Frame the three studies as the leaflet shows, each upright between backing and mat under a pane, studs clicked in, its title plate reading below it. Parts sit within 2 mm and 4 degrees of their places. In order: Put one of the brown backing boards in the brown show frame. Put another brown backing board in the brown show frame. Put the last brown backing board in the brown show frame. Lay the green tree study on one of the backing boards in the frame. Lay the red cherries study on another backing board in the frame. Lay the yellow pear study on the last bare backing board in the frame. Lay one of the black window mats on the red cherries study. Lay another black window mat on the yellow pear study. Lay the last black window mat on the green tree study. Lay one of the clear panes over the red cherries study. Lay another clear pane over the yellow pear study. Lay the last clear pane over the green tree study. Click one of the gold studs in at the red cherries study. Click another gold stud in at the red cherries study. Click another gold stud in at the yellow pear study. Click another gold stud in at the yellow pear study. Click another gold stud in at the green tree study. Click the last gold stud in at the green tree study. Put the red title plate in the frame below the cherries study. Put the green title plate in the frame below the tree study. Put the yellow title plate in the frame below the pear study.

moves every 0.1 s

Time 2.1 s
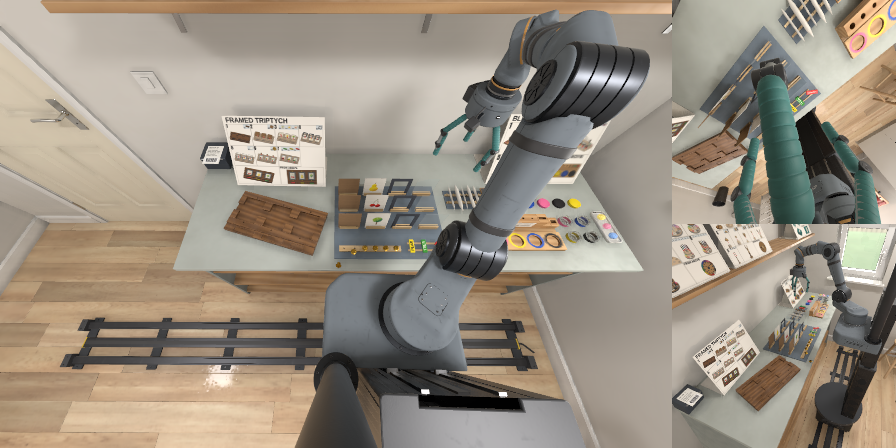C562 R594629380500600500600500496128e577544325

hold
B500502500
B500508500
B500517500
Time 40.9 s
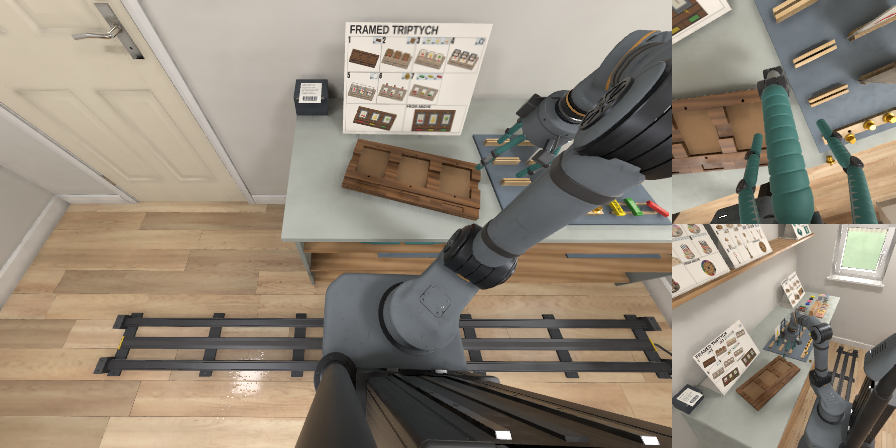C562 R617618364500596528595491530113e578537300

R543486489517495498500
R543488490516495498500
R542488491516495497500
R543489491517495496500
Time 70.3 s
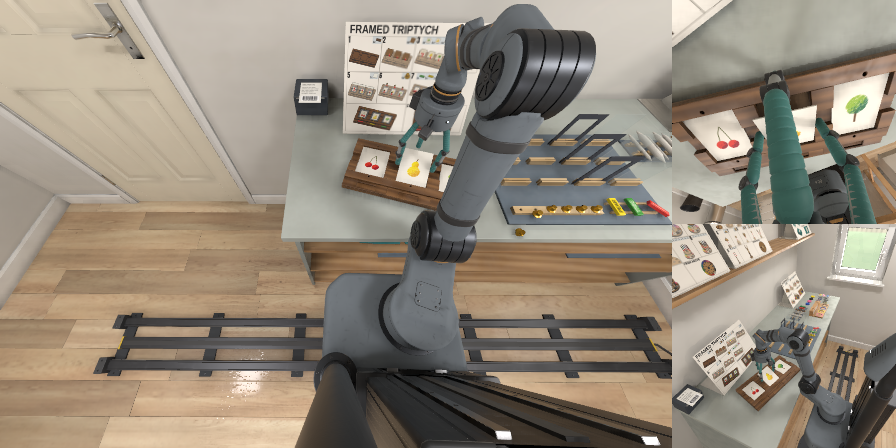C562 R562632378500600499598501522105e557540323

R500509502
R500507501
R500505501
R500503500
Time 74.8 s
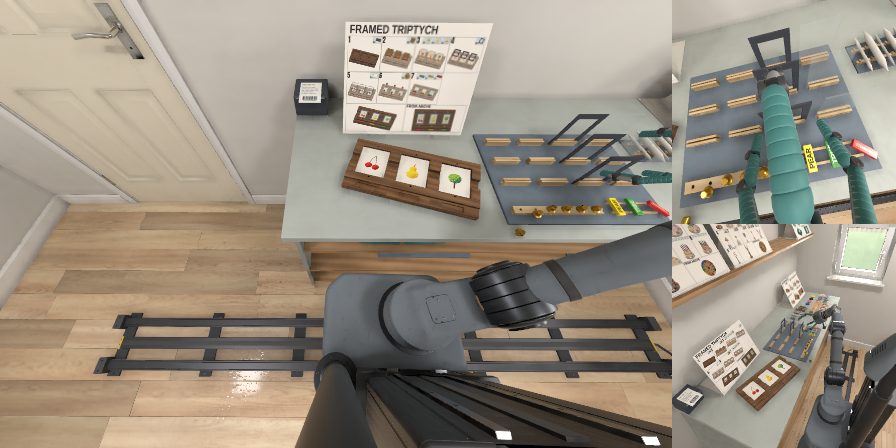C562 R692611356501565576587462532113e634563285

hold
hold
R501506508
R501512515
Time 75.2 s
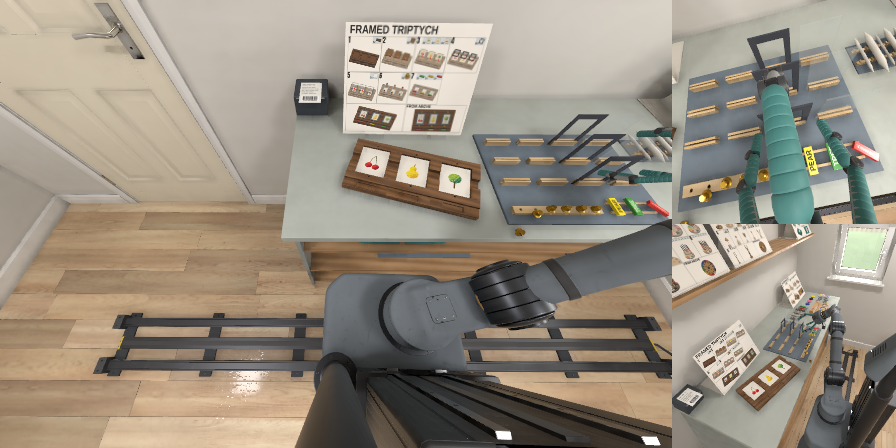C562 R692612357501565576587462531113e634563286

R500513517
R500511513
R500507508500501500500
R500505506
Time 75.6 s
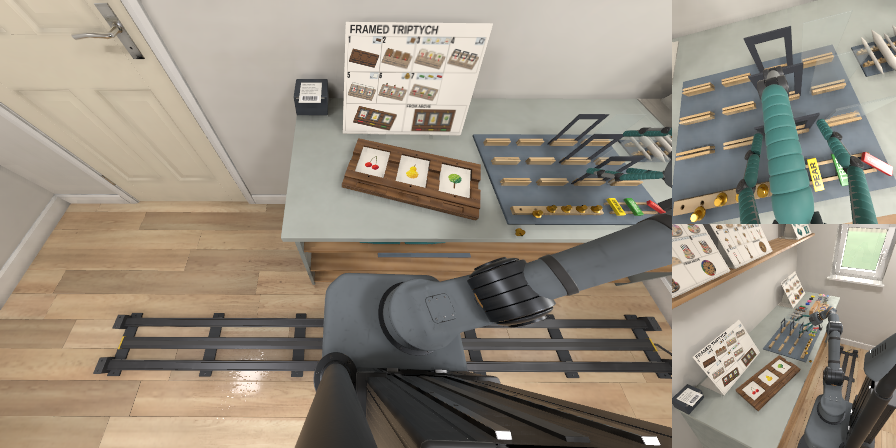C562 R692617363501565576587462531113e635565290

R500503504
R501502502
hold
hold
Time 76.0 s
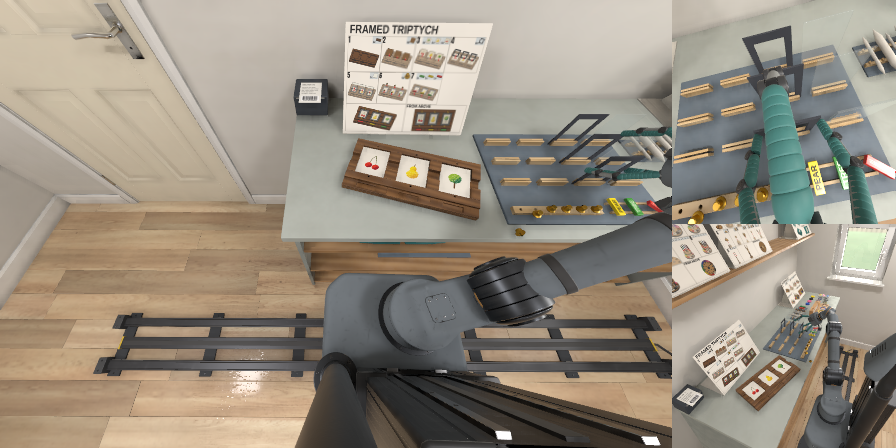C562 R692617364501565576587462531113e635565291

R500500500500500500489
hold
hold
hold
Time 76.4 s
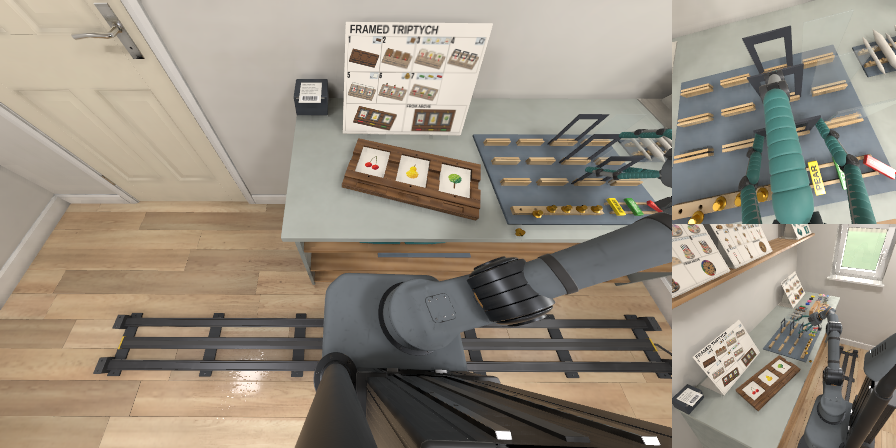C562 R692617364501565576587462531105e635565291

hold
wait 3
R499495500
R499489500
R500483500
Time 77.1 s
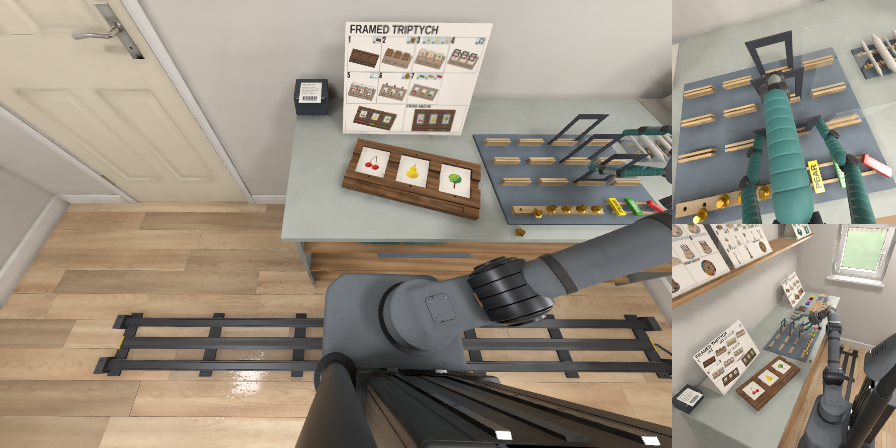C562 R692614364501565576587462531105e635565291

R498480500499500500500
R486482502497500501500
R472485505495501501500
R458490508493502501500
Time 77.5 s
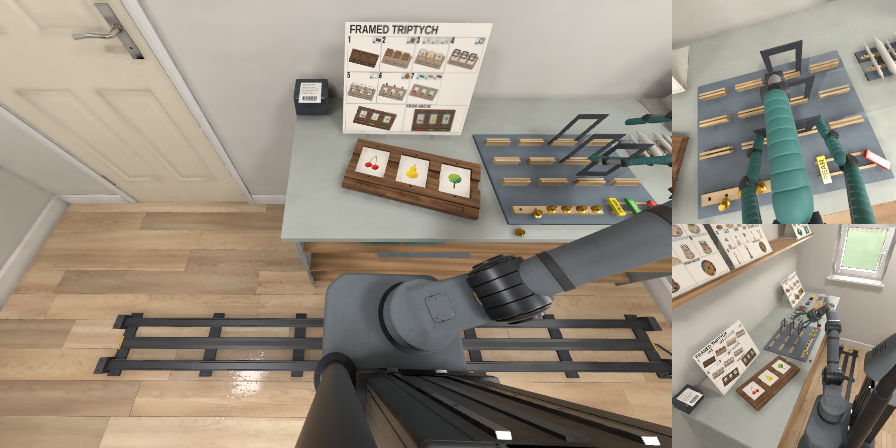C562 R684607365502569573588464531105e629559292

R449494508490503502500
R445498508488503502500
R444500508487503502500
R443501509486503503500
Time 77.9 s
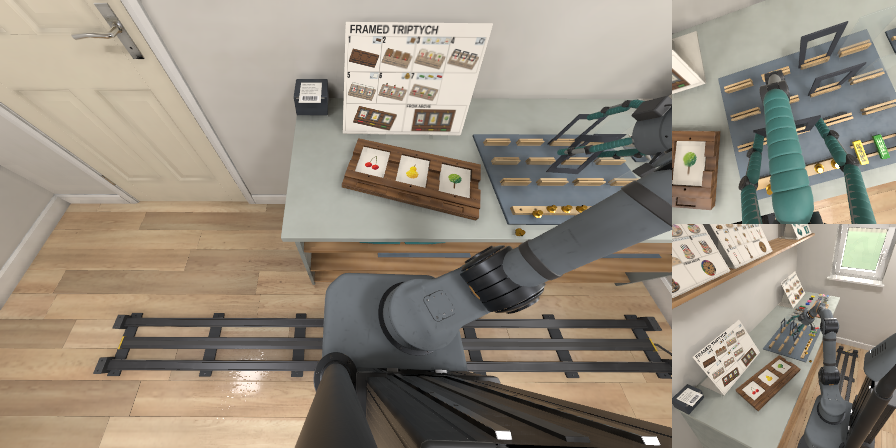C562 R661606369504579561590472532105e609545295

R444502509485504503500
R444503509484504502500
R445504508484504502500
R444504508485504502500
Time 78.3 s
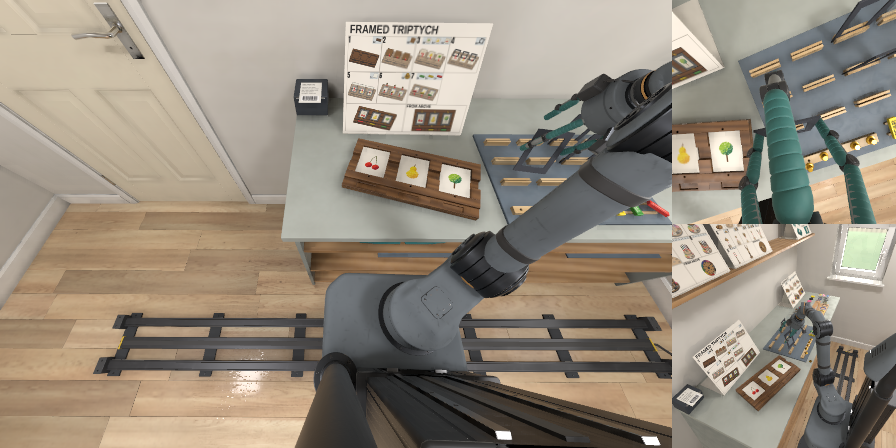C562 R637607372505591542593481531105e591540301

R444505508485505502500
R444505508485505501500
R444505508485505501500
R445506508485504501500
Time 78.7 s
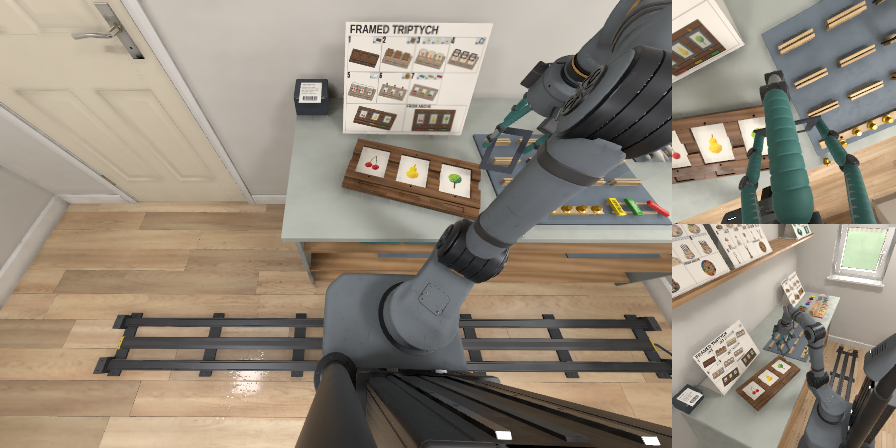C562 R613609376506597522596488527105e578539308

R444506508486504501500
R444506508487504500500
R444506507488504500500
R444506507490504500500
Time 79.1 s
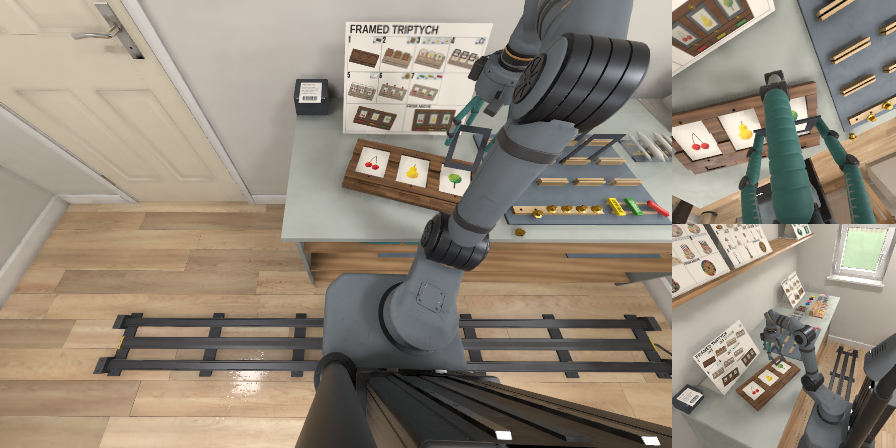C562 R589611379507600504597492523105e567539318

R445506507491503500500
R444505506
R444505506498500501500
R445505506
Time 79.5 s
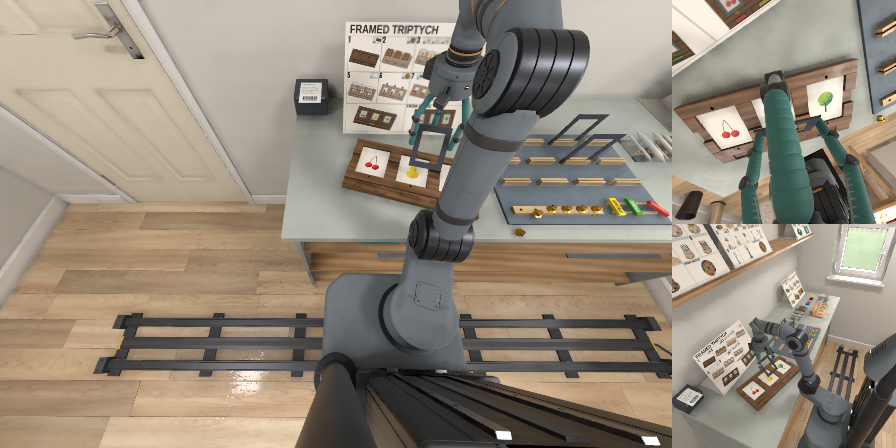C562 R565614382507600498598494521105e556540324

R445506507
R445507507
R447507506
R453508505
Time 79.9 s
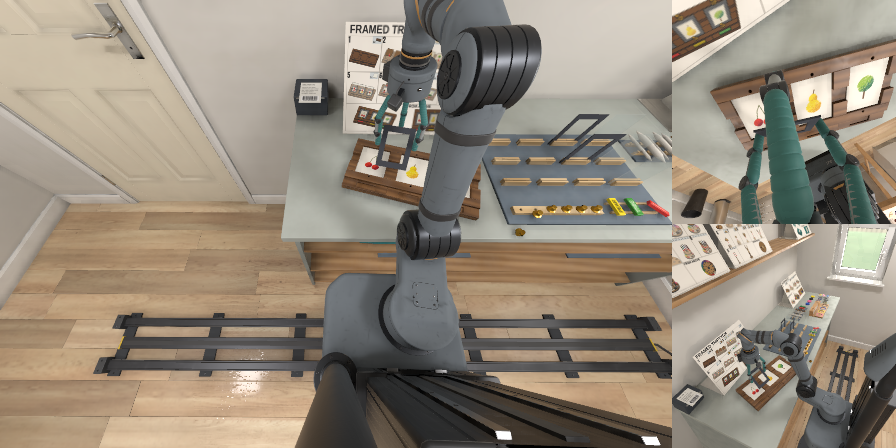C562 R542617385507600497598494521105e545541327

R461508504
R473509503
R481509502
R490506501
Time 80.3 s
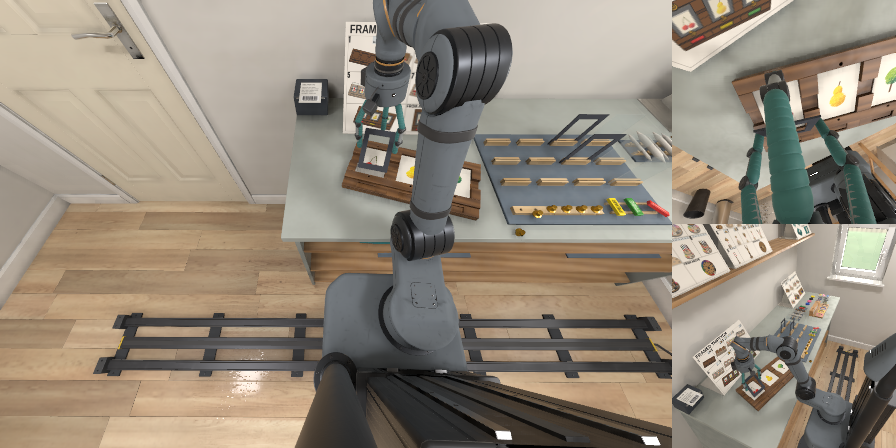C562 R531621386507600498598494521105e539542330

R497503501
R500501500
hold
hold
hold
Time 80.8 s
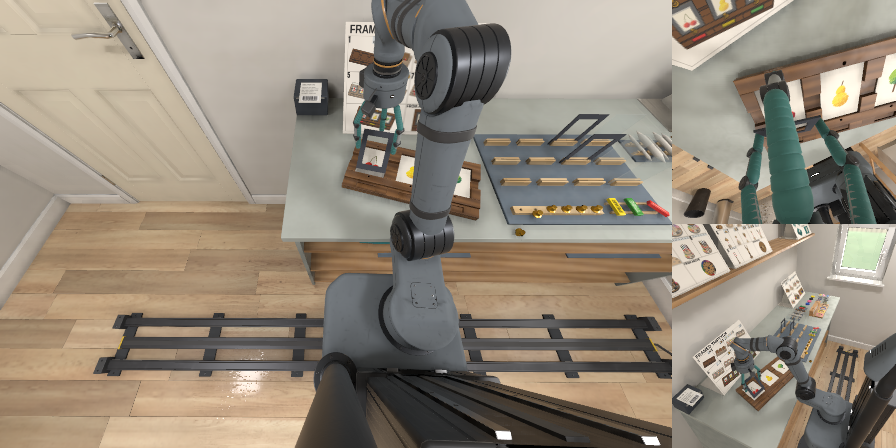C562 R531621386506600498598494521105e538542330

R500503500
R500506500
R500507500
R499505500
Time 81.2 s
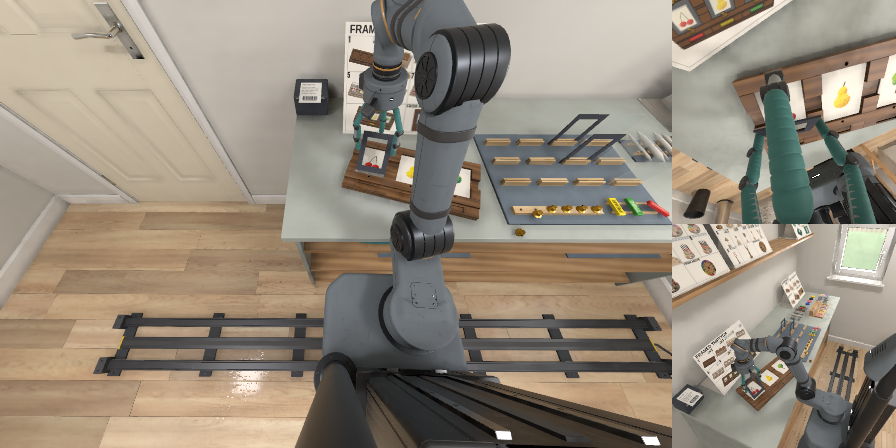C562 R531623386507600498598494521105e538542330

R498503500
R497502500500499501500
R499504500501499504500
R502507501502500506500
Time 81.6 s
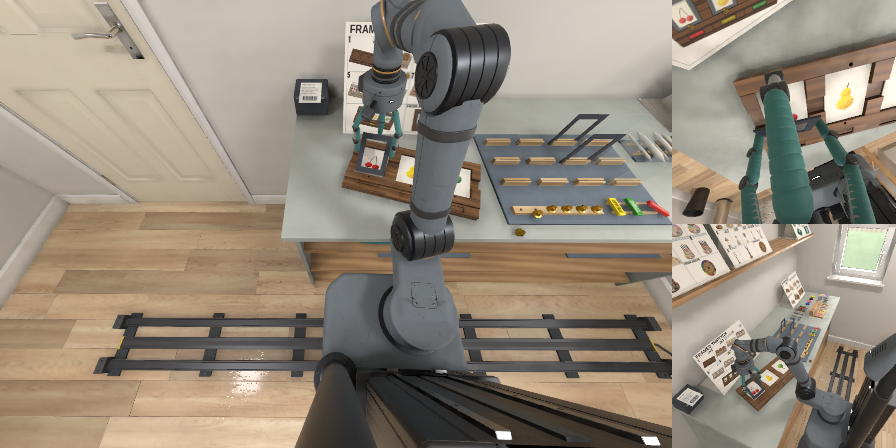C562 R530625386504600498597496522105e539542330

R502510503502501505500
R502512505
R501514505
R501514504
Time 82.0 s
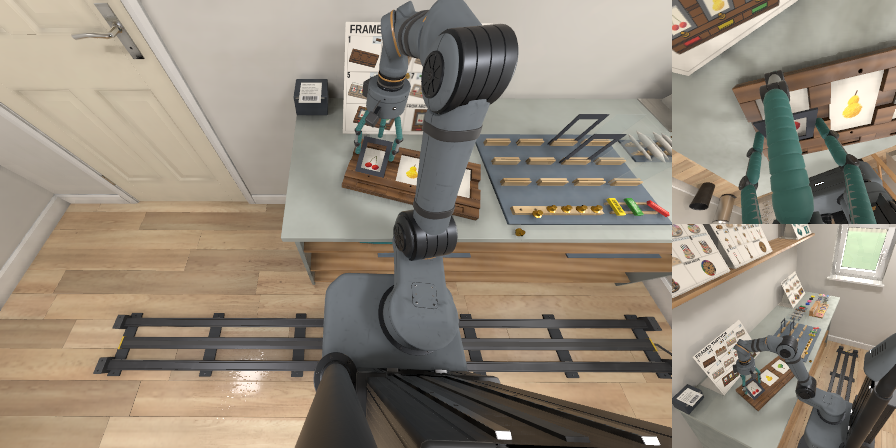C562 R531630388500600499598500522105e541542331

R500512502
R500510501
R500508501
R500506500
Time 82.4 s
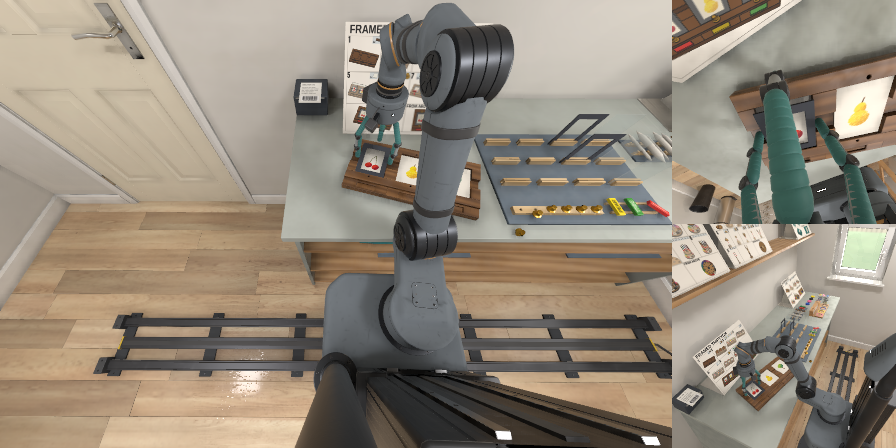C562 R532634388500600500598500521105e541543333

hold
hold
hold
R499500500500500500508
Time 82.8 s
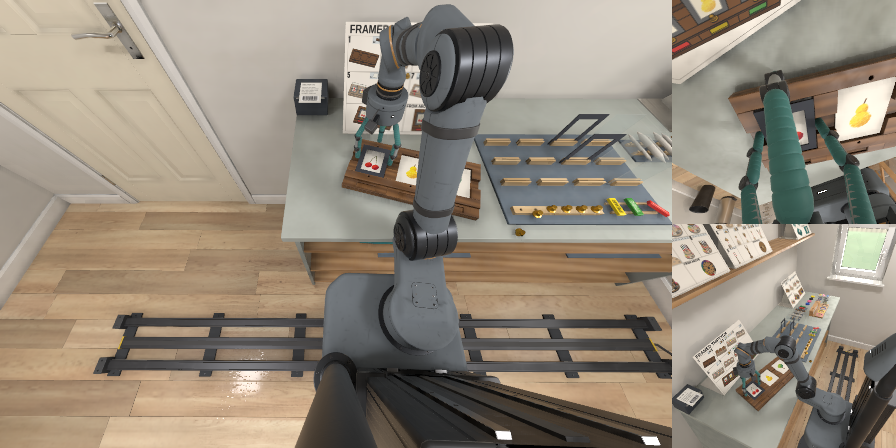C562 R532635388500600500598500521105e541543333

hold
hold
hold
R501500500
hold
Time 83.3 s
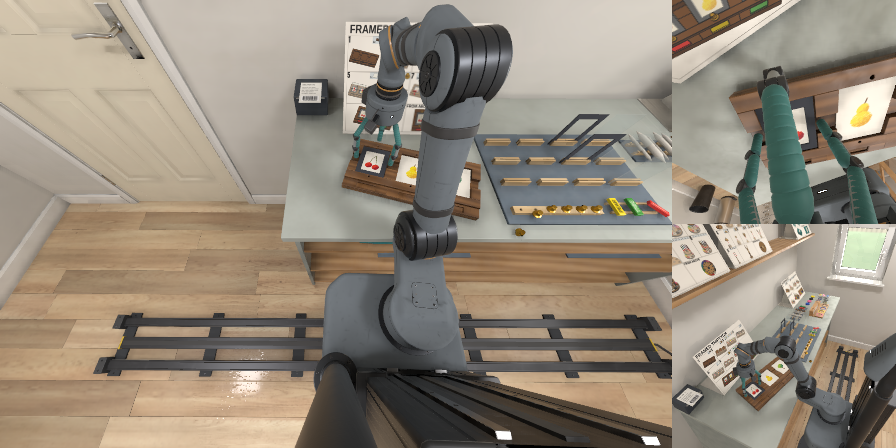C562 R531635388500600500598500521113e541543333

hold
hold
R500496500
R500493500
R500490500
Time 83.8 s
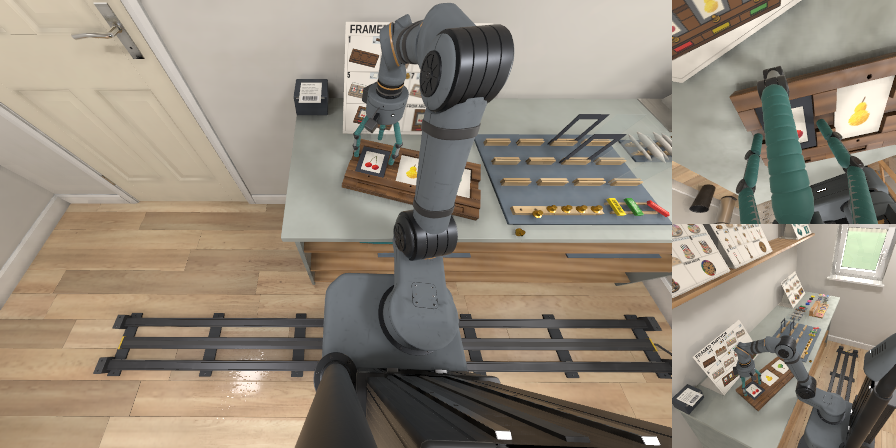C562 R532634388500600500598500521113e541543332

R500489500
R500488500
R500489500
R500493500
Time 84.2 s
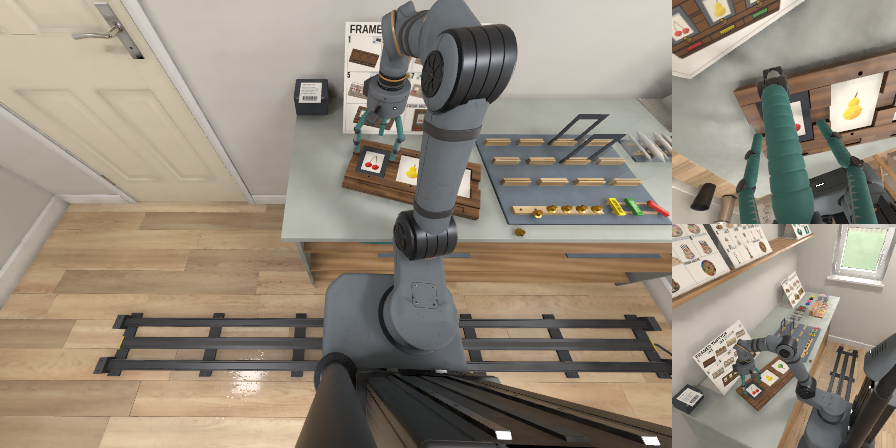C562 R532628388500600500598500521113e541542331

hold
hold
hold
B500499500
B500492500
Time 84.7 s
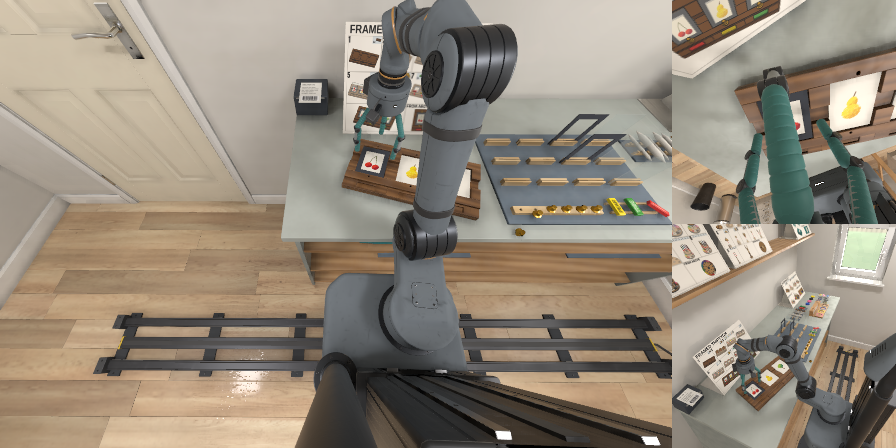C562 R532628388500600500598500521113e541542331

B500480500
B501465500
B502453500
B501444500
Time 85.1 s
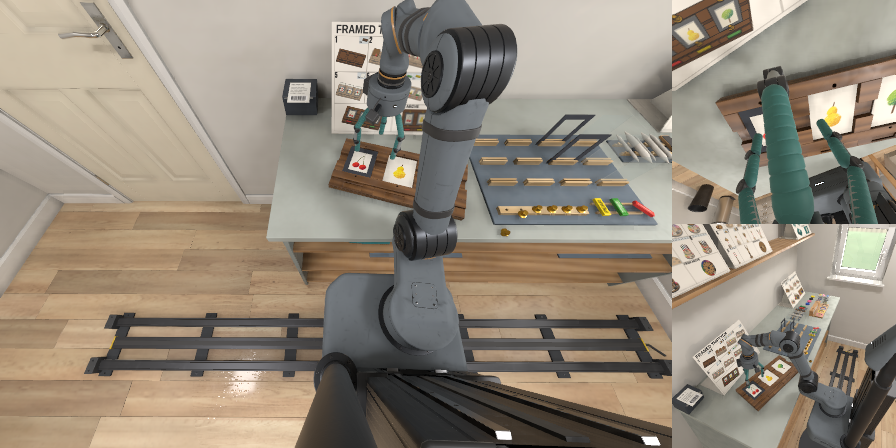C562 R532628388500600500598500521113e541542331

B501440499
B502440499
B502443500
B501450500
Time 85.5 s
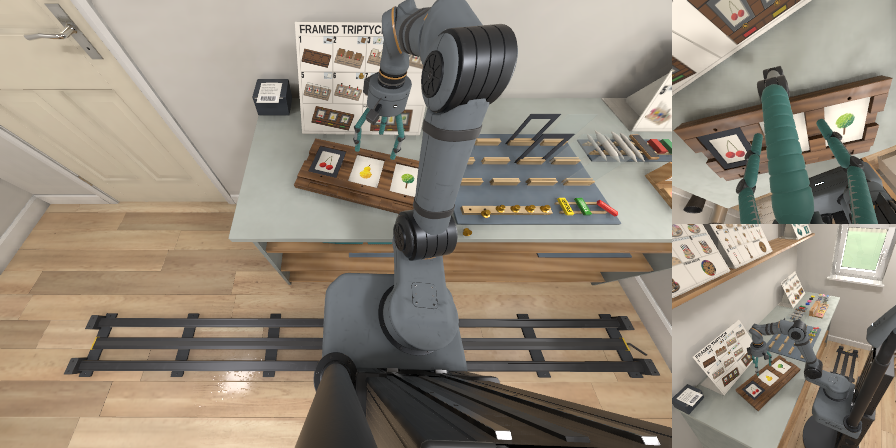C562 R532628388500600500598500521113e541542331

B501461500
B501473500
B500488500
hold
